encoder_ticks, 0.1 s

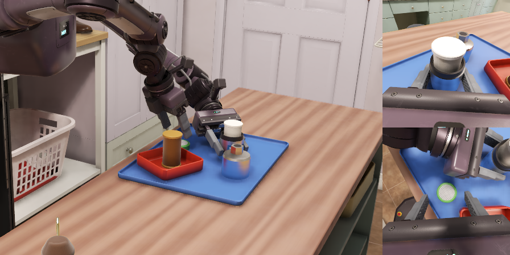R joints 110 38 -121 126 -47 -12 -54, 426 -52 61, 28 31 -91, 73 -69 0, 73. L joints 45 32 -70 92 -16 -8 -127, 568 -85 32, 48 -79 -39, -85 -52 0, 58. Torso joints 709. Base. Camera 602 -1488 591, -9 94 -34, 99 11 5
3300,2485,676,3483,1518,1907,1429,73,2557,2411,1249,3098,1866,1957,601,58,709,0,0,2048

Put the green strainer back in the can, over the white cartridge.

3294,2480,674,3476,1521,1904,1426,73,2557,2412,1250,3099,1867,1957,601,48,709,0,0,2048
